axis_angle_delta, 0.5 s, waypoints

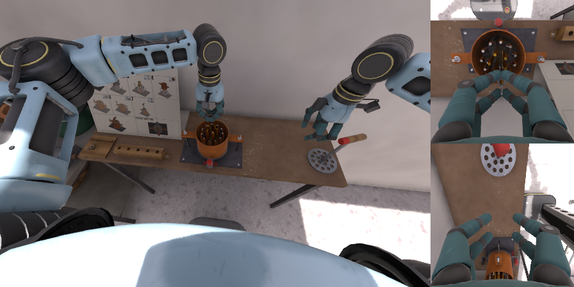R 435 -265 1006, 1 0 -100, -100 0 -1, 33, tips 19 -25 131, 19 25 131, -19 25 131, -19 -25 131. L 479 68 992, -1 1 -100, 1 100 1, 0, tips 19 5 130, 19 -8 130, -19 -7 130, -19 6 130. Base. Head 7 57. Camera 123 7 1369, 53 6 -84, 12 -99 0

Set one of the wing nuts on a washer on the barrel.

right position: 0.0 0.0 0.0; rotation: 0.90 0.20 -0.38 0.3; gripper: 3.4; thumb: 0.0 0.0 0.0; index: 0.0 0.0 0.0; middle: 0.0 0.0 0.1; ring: 0.0 -0.1 0.1
left position: 1.6 -11.7 -3.3; rotation: -0.71 -0.37 0.59 0.7; thumb: 0.0 -2.6 -1.9; index: 0.0 3.9 -3.3; middle: 0.0 3.9 -3.3; ring: 0.0 -3.9 -3.4
base: 0.0 0.0 0.0
head: -0.2 0.0
